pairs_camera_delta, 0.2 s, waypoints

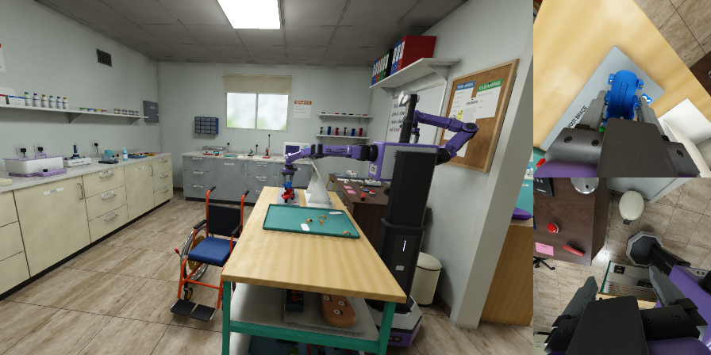R 1107 -261 1727, -5 97 22, 27 23 -93, 94. L 176 45 1878, -6 97 23, 90 -4 42, 56. Base. Camera 523, 5 -97 -22

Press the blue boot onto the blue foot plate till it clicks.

R: position x=+0 y=+0 z=+0 | L: position x=+2 y=+1 z=+1 rotation rx=-0.1 ry=+0.4 rz=+0.0 grip=-10 | base forward=+0 left=+0 turn_left=+0.0
